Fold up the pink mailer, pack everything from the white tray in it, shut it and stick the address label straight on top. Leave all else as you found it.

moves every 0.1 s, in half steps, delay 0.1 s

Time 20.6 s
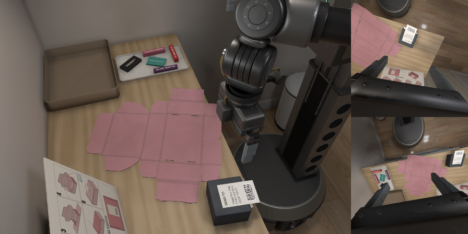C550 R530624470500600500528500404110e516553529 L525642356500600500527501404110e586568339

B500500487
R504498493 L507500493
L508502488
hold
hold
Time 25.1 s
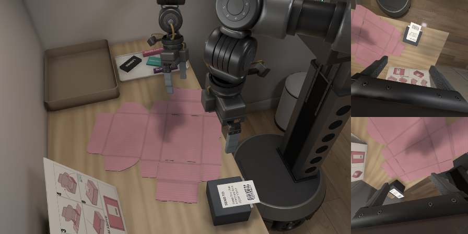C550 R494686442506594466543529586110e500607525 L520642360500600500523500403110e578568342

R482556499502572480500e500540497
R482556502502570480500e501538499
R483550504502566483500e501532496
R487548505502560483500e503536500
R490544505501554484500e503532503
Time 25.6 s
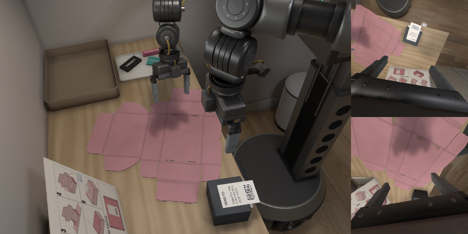C550 R490700442501594465589515543110e500617524 L520642360500600500523500403110e578568342

R487540505501550487500e503526497
R489538506499546489500e503522503
R493532505501538490500e503520497
R495528506500532492500e501518499
R494520503500528492500e501512499
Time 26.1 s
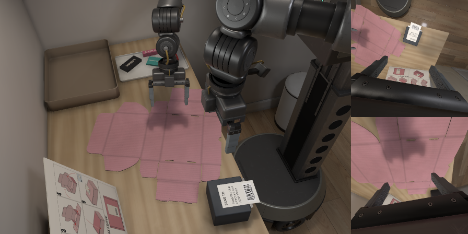C550 R487710443498594466600504505110e500624524 L520642360500600500523500403110e578568342

R496516504500522494500
R499514504500516497500
R499508501500510497500
R500504500
R500500500500500500500
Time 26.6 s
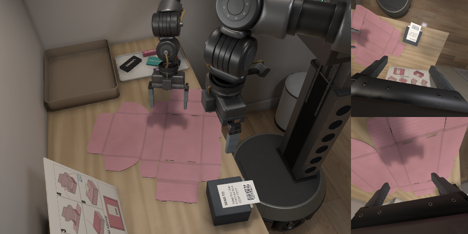C550 R486714444497594466599500489110e501627524 L520642360500600500523500403110e578568342

hold
hold
L487536515500506500500e485498511
L472574528500510500500e465508517
L463594534500514500500e451528518
L463596534500514500500e448544515
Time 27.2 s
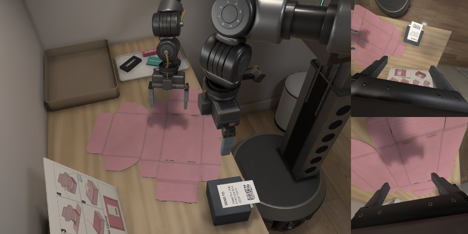C550 R487713444496594466599500489110e501627524 L517649363500600500520500402110e575569344

L463596534500514500500e447550517
L465594533500512500500e448550518
L465592533501514501500e447554522
L466594534500514500500e449566521
L463594534499514501500e451574521
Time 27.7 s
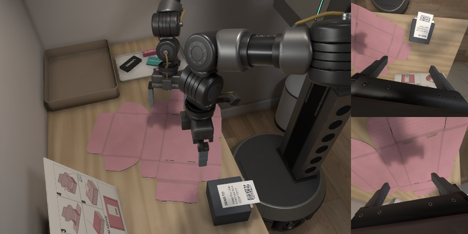C550 R486714444496594466599500489110e501627524 L508673371501600500508500400110e561581349

L463596534499512501500
L465594533501512501500
R500502500500500500477 L465592533501514501500
R501518501 L466592534500514503500
R501536501500500500460 L468594536499514501500
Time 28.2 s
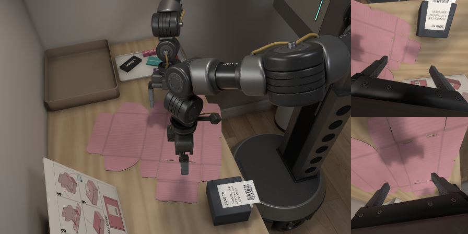C550 R486714444496594466599500489110e501627524 L499697380501600500496501400110e548599357

R501548501500500500460 L475598537e463566550
R500548500500500500460 L482596535500504500500
R500544500500500500463 L489588533
R500538500 L493576529
R500526500 L495554520
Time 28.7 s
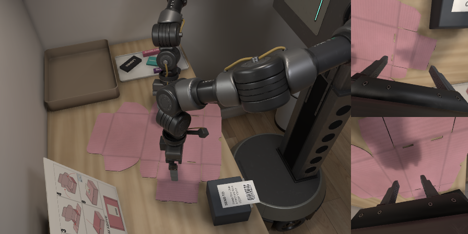C550 R486725444497594466599500489050e503634522 L493721388501600500490500401110e540616369

R501516501 L498532511
L499512504
L500504503
hold
R500500500
hold
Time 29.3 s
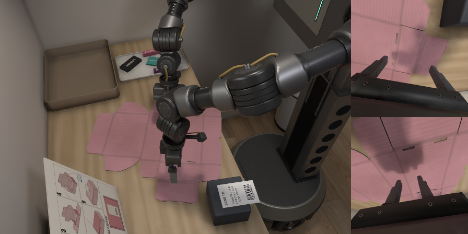C550 R487728444497594466599500489041e503637521 L492730391500600500490500401110e538623373

R497520494 L499520499
R494554483 L494558495499502501500
R493574478e526542456 L495578493
R494562483e522534464 L497566494
R497536492500500503500e513520480 L500538497
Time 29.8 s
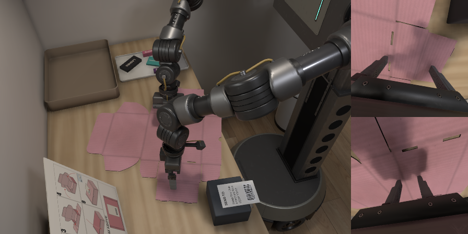C550 R485739441497594466599500489041e506643516 L491740390500600500489500401110e538631376

R501516499 L503516500
hold
L503518500
hold
R502512504 L504516504
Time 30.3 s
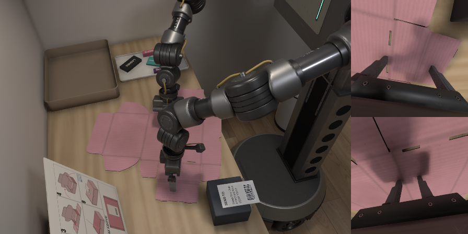C550 R485741440496594466599501489041e508644513 L491742390499600500489500401110e538633378

R505514521 L511516521499498499500
R509514541501496499500 L519514542499496499500
R511514556501494499500 L527514554499494499500
R509516559503492500500 L530514557499494499500
R505516554503492500500 L531514552499492499500
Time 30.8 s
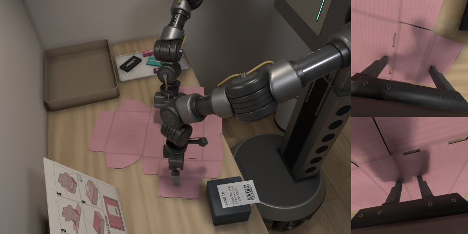C550 R487741446497593464600500492041e506644520 L494742397499600500492500400109e538633378

R504516549506490500500 L529514545500490500500
R502516545506488500500 L535514542499490499500
R503514541504486501500 L534514539500488497500
R503514538503486500500 L537514536500488497500
R500516533503486500500 L538514535500486497500
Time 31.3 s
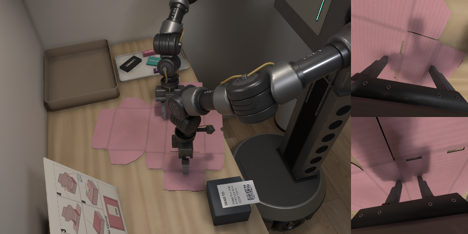C550 R488741455500593464600501501041e504643529 L501742407499600500501500400110e538634377

R498516526504484501500 L535514527499486499500
R498514520504486501500 L536514519500486497500
R496514513504490501500 L525514512
hold
R496514510 L509514502500500497500
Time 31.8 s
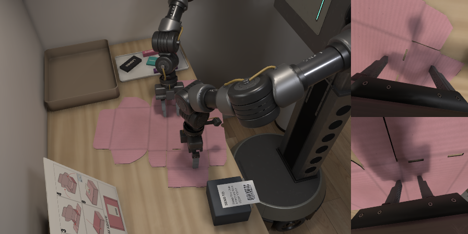C550 R488741458504593464599500511042e504642531 L507742412499600500511500401110e540635375

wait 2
R495514514 L517514505500496497500
R497514519 L529514507500492497500
R497514521 L536514508500490497500
R495514523 L539514508500492497500
R495516523e499498507 L536514508500492497500
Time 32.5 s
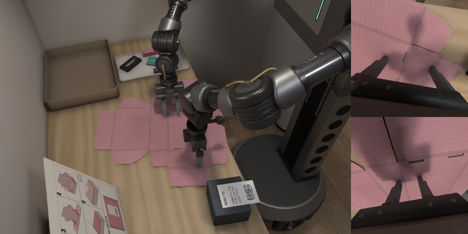C550 R488741459504593464599500511042e504642532 L511742413499600500515500401110e540636374

R497516524504500501500 L536514508500492497500
R497516524 L536514508500492497500
R497514524 L534514507500492497500
L526514504
R497516516
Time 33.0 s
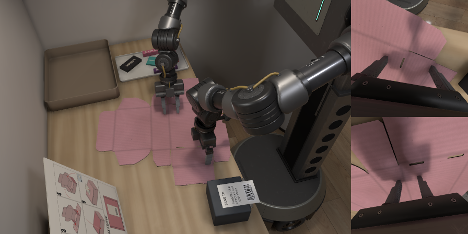C550 R488741461504593464599500511041e503641535 L518742416498600500522500402110e542638371

hold
L508514500
hold
R499516510 L499496499
R499516504 L483462498501504496500
L446442494503508500500e483452506
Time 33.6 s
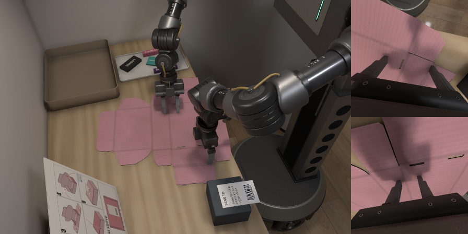C550 R488741462504593464599500512042e503641535 L519742416499600500522500403110e542638371

R500516503 L413450491503510500500e478450521
L393472490503512500500
L388480490503514500500
L392482491503512500500
L403484490500510500500
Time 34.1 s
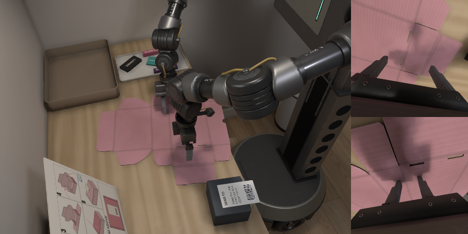C550 R488741462504594465599500512042e503641534 L498731414499600502513502401110e537629378

L423488492501508501500
L447492495501506501500
L471498496
hold
L496502499
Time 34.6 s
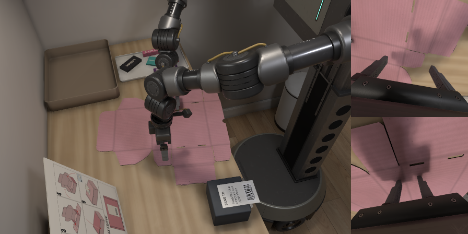C550 R488741462504594465599500512042e503641534 L482728412500600504507504400110e533629391

hold
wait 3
L496504499
hold
hold
hold
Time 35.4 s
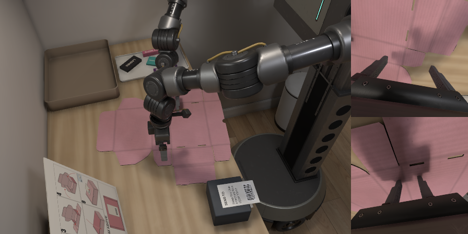C550 R488741462504594465599500512042e503641534 L481728412499600504507504400110e533629392

L497546500
L496584502
L499584504499500499500
L496550504
L496522510
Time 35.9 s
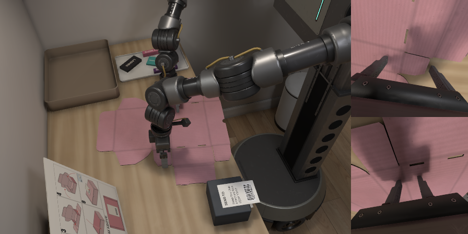C550 R488741462504594465599500512042e503641534 L481741412500600503507503400110e534639400

L496508513
hold
L498500509
L498494509
L498488509
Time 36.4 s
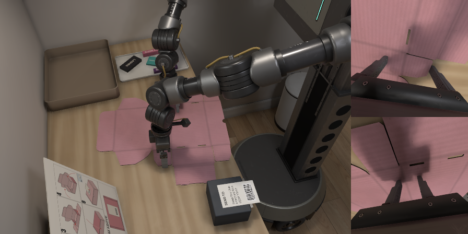C550 R488741462504594466599500512042e503641534 L481742414500600502507502400110e534641403

L498482511
L496478513e494474489
L498476517
L498476520
L497474524
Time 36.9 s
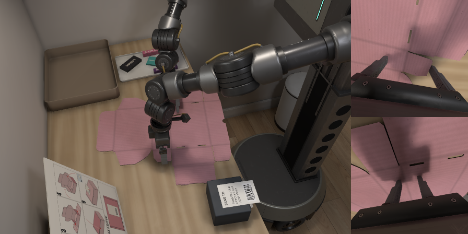C550 R488741462504594466599500511042e503641534 L481736415499600502507502400110e533636400

L497474530504500498490
L496474537
L496476540506502500470
L497482548510502501500
L495492550514500499468
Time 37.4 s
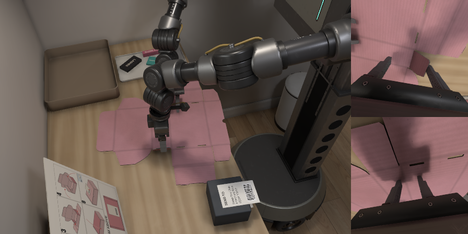C550 R488741462503594466599501511042e503641534 L481729421499600502507502400085e532631401

L494502543514500499500
L493514540514500499479
L495530536513500501500
L496540529513500501488
L497552519513500501500
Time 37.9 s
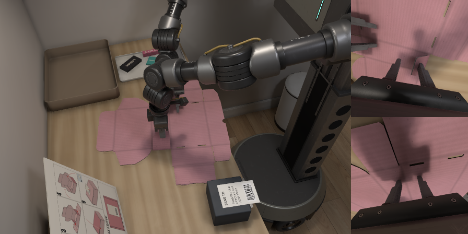C550 R488741462504594465599500511042e503641534 L480732432499599514507514401038e532633404

L498554509513500501500
L497538503
L497510500
L497468494497500500500
L501428487494502500504e487432440
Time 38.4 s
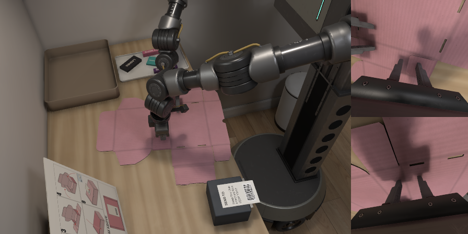C550 R488741462503594465599501511042e503641534 L480739433499598520507520402034e534641407

L510406477490514505500
L528416472488528508506
L538442475489534509500
L544470481489536509500
L546492488488536508500
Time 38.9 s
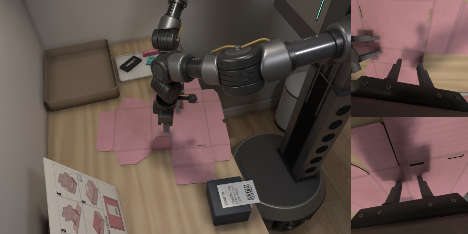C550 R488741462504594465599500511042e503641534 L486720428495599511487511401040e533624389

L548500492488536508504
L549504493489536509500
L551506492489536509500e505480480
L551506495489536509500e505480483
L548504495489534509504
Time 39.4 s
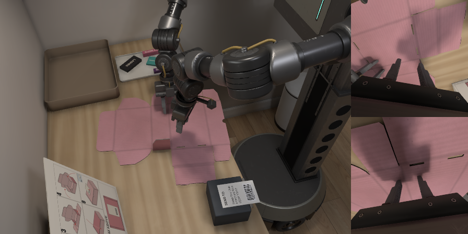C550 R488741462504594466599500511042e503641534 L499720426489599503456498410044e535619381

L548508501488534508500
L546508506488536508500
L547510513489536509500
L547512513489536509504
L546512515489534509500
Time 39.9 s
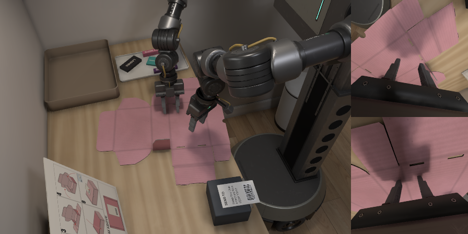C550 R488741462504594465599500511042e503641534 L512721428481598498432485429052e535617380

L546512515489534509500e491502527
L547512516489536509500
L546512515486536509504
L546512515488536510500e494526530
L545512516489534509500e497536527
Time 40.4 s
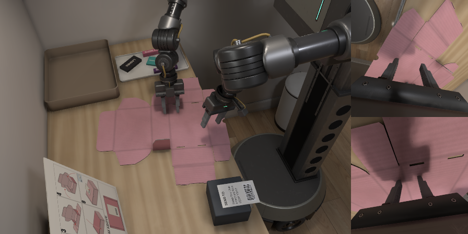C550 R488741462504594465599500511042e503641534 L525724431471595495415472456056e533619387

L545514519489534509500e496540534
L541516524489534509504
L535516524489532509500
L532516521490528508500
L522510515493520505500
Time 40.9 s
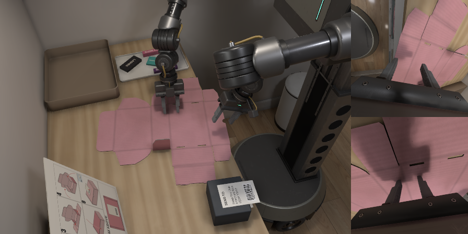C550 R488741462504594465599500511042e503641534 L536727437462592497409461485060e532627397

L512508508496512502500
L501504501
L500502500499502501500
hold
L497502500500500500500
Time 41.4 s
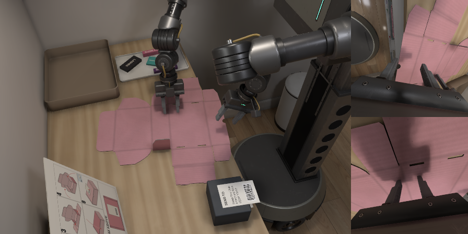C550 R488741462504594465599500511042e503641534 L539728439459591497409459494060e531630403

hold
hold
L496532499499500504500
L491560498499500510500
L491572498500500508500e524578473
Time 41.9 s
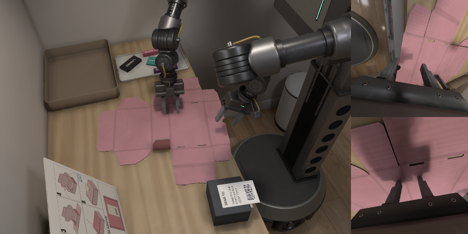C550 R488741462504594465599500511042e503641534 L538732439457590497410457494060e532632403

L484560497502500507500e533576449
L476538497e531556442
L471516496e523530451
L477492498500500500500e506504473
L486476501
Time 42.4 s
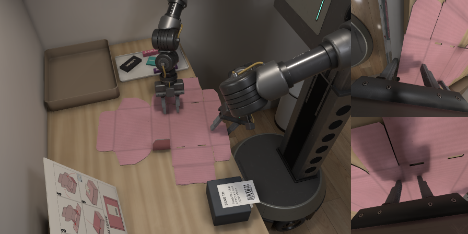C550 R488741462504594466599500511042e503641534 L533742438454588497412453494060e538647393

L489462501500500497500
L480454501501500496500
L467450500501500493500
R500518503 L452450499502500489494
L435456497502498486500
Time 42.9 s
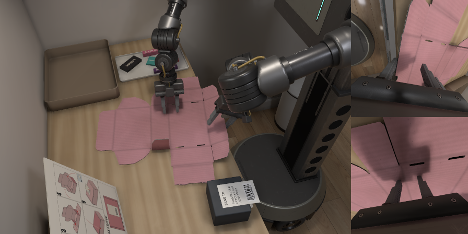C550 R487740462503594466599500511041e503641534 L530732437458591497409458494062e536640391

L423466498502498483489
L421488498503500481500e499464480
L425510497503500481491
L433530496502500483500
L447546495501498482491
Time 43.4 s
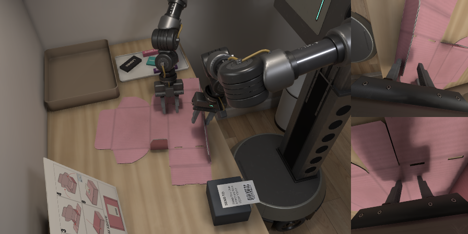C550 R487741462503594465599501511041e503641534 L513728437473596498404473494042e535630385

L464558497501500482500
L477560498502500483500
L489556498501500490500
L491552498
L494550497
